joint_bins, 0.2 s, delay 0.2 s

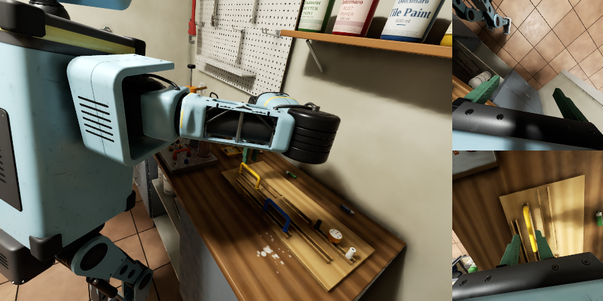R joints 101 76 -99 114 -94 80 -18, 385 -404 121, 1 0 -100, 83 -55 1, 31. L joints -13 68 41 134 86 -114 31, 253 447 197, 0 -1 -100, 0 100 -1, 110. Torso joints 502. Base. Camera -287 -562 538, 81 31 -50, 42 -90 12

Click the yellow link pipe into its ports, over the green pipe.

128 128 128 127 129 128 127 72 128 128 128 128 128 128 128 255 128 128 128 128
